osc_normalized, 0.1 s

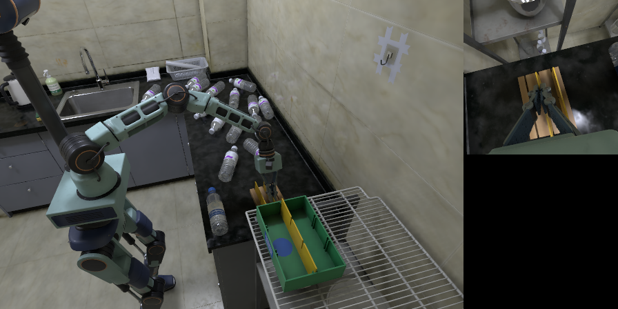R 663 -31 72, 3 -41 -91, -100 -9 1, 2. Base. Camera 425 -744 941, 9 76 -65, 98 -17 -6

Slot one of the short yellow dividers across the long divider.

[0.003, -0.002, 0.062, 0.000, 0.000, 0.007, 1.00, 0.000, 0.000, 0.000]
